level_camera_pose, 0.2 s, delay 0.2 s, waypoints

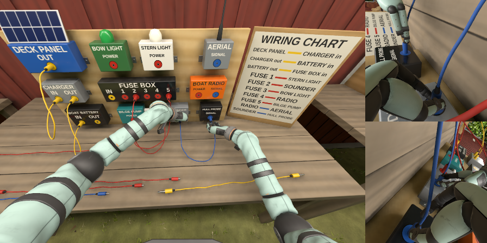R 153 485 489, -4 28 96, -100 -1 -4, 11, tips 13 23 105, 13 56 105, 6 37 62. L -13 478 514, -10 74 67, -99 -6 -8, 1, tips 21 -29 104, 14 -47 105, 5 -38 53. Base. Head 0 36. Camera 561, 0 69 72, 100 0 0
R538621372496528596400499496011t500500500i500500500m500500500 L497619379490574567401494492001t500500500i500500500m500500500 B500500500 E500500

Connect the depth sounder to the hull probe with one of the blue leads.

R538622373496528596400499496011t500500499i501501500 L496620379490574567401495491001t500501500i500499500m500500501 E499499
